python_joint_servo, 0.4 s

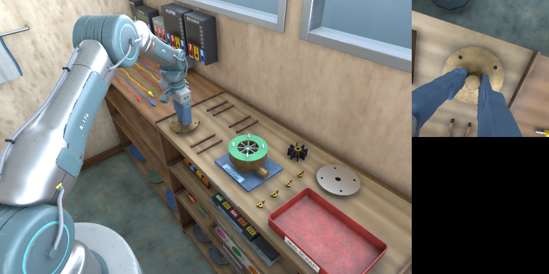R joints -40 61 64 0 54 41, 571 454 40, 0 0 -100, 1 100 0, 27. Torso joints 234. Base. Camera 163 -356 676, 41 65 -64, 80 -59 -8
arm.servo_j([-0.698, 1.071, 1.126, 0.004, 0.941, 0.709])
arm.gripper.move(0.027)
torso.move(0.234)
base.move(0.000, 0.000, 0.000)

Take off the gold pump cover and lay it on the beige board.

arm.servo_j([-0.698, 1.084, 1.114, 0.002, 0.945, 0.711])
arm.gripper.move(0.042)
